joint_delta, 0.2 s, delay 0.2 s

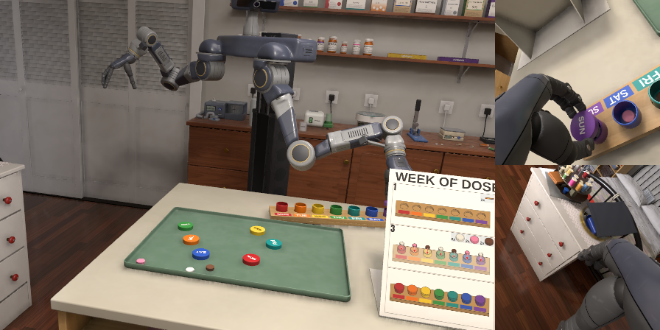R joints 80 78 -53 115 68 -100 36, 420 -369 1101, 0 0 -100, 97 -26 0, 96, tips 15 -12 123, 21 106 124, 4 106 125, -13 107 122, -28 104 102. L joints 97 41 40 77 13 -98 -70, -67 669 871, 2 3 -100, -52 -86 -4, 35, tips 15 -20 124, 24 -70 125, 6 -70 125, -10 -43 56, -22 -42 51. Torso joints 576. Base. Camera 1013 1368 1290, -57 -77 -27, -81 58 7

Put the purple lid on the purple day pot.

Rt500500500i500500500r500500500 L502451563513616532436485t501486497i499508498m500507498r500501501l500500500 B500500500
